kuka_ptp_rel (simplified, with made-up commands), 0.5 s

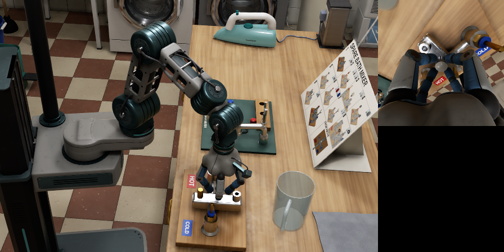R joints 2 45 9 115 0 56 145, 452 -248 93, 0 0 -100, -98 21 0, 32, tips 0 -26 157, 26 0 157, 0 25 157, -25 0 157. Torso joints 578. Base. Camera 187 -1316 1221, 12 77 -63, 99 -13 3

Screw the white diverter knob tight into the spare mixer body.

PTP_REL {A1 2.80, A2 -3.74, A3 -1.00, A4 1.34, A5 0.07, A6 -0.39, A7 -23.72}
GRIP(35.9)
SET_thumb({thumb_x 0.0, thumb_y -2.9, thumb_z 1.2})
SET_middle({middle_x 0.0, middle_y 2.8, middle_z 1.1})
SET_ring({ring_x -2.9, ring_y 0.0, ring_z 1.1})
